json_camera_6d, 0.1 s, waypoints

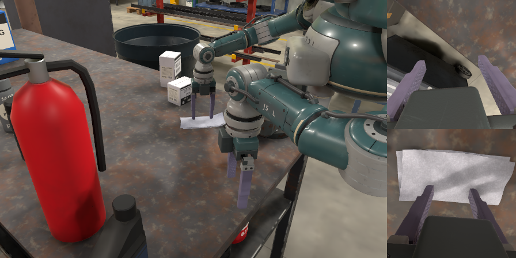R 32 -50 1110, -1 85 53, -99 6 -11, 53. L 88 117 627, -1 85 53, -13 -52 84, 80. Camera 1440, 1 -85 -53
{"right": {"position": [0.032, -0.050, 1.110], "rotation": [0.128, 0.523, -0.843, -0.992, 0.063, -0.112], "gripper": 0.053}, "left": {"position": [0.088, 0.117, 0.627], "rotation": [-0.992, 0.062, -0.111, -0.127, -0.522, 0.843], "gripper": 0.080}}

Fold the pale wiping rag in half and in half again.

{"right": {"position": [0.033, -0.055, 1.100], "rotation": [0.128, 0.521, -0.844, -0.992, 0.066, -0.110], "gripper": 0.078}, "left": {"position": [0.088, 0.117, 0.626], "rotation": [-0.992, 0.062, -0.111, -0.127, -0.522, 0.843], "gripper": 0.080}}
